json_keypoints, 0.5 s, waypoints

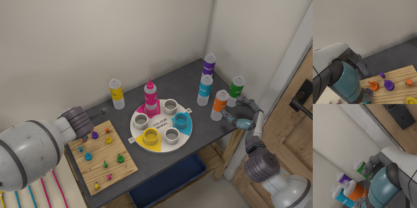R 648 -164 933, 87 45 -20, 45 -89 -1, 62, tips 22 16 153, 34 99 154, 9 99 155. L 683 424 877, -1 -1 -100, -83 -55 1, 35, tips 21 -30 153, 33 -86 155, 9 -86 154. Base. Camera 129 215 1757, 58 -10 -81, -18 -98 -1
{"right": {"points": [543.7, -217.8, 956.7, 629.8, -127.7, 933.2, 667.0, -201.0, 932.6], "thumb": [21.5, 16.4, 152.9], "index": [33.8, 99.3, 154.1], "middle": [9.1, 98.8, 154.6]}, "left": {"points": [684.0, 426.0, 996.9, 660.1, 409.0, 877.3, 706.2, 439.5, 876.5], "thumb": [21.4, -30.3, 153.4], "index": [33.3, -86.1, 154.9], "middle": [8.9, -86.0, 154.3]}, "base": [0.0, 0.0, 0.000]}

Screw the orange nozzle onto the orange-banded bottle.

{"right": {"points": [582.8, -196.7, 948.2, 672.8, -114.2, 924.6, 702.3, -172.3, 924.0], "thumb": [21.6, 26.4, 152.9], "index": [33.8, 89.5, 154.2], "middle": [9.1, 88.6, 154.6]}, "left": {"points": [688.9, 425.4, 949.6, 670.1, 411.6, 829.9, 706.5, 435.7, 829.3], "thumb": [21.5, -36.4, 153.4], "index": [33.3, -78.5, 155.0], "middle": [8.9, -80.9, 154.3]}}
